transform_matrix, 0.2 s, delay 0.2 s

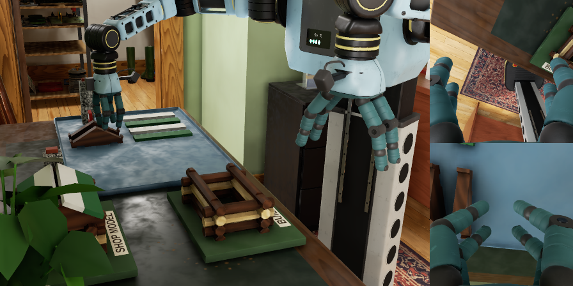R 399 -490 90, -1 2 -100, 30 95 1, 27, tips 19 -22 130, 19 22 131, -19 22 131, -19 -22 131. L 507 262 255, 0 0 -100, 0 -100 0, 112, tips 19 66 131, 19 -66 131, -19 -66 131, -19 66 131. Base. Camera 1165 617 527, -68 -64 -35, -69 72 1
right matrix: -0.954 0.299 -0.006 0.399 0.299 0.954 0.016 -0.490 0.011 0.013 -1.000 0.090; gripper: 0.027; thumb: 0.019 -0.022 0.130; index: 0.019 0.022 0.131; middle: -0.019 0.022 0.131; ring: -0.019 -0.022 0.131
left matrix: 1.000 0.000 -0.002 0.507 0.000 -1.000 -0.001 0.262 -0.002 0.001 -1.000 0.255; gripper: 0.112; thumb: 0.019 0.066 0.131; index: 0.019 -0.066 0.131; middle: -0.019 -0.066 0.131; ring: -0.019 0.066 0.131
base: 0.000 0.000 0.000

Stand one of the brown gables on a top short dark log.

right matrix: -0.891 0.454 -0.003 0.393 0.454 0.891 -0.001 -0.562 0.002 -0.002 -1.000 0.072
left matrix: 1.000 0.000 -0.003 0.507 0.000 -1.000 0.000 0.262 -0.003 0.000 -1.000 0.255
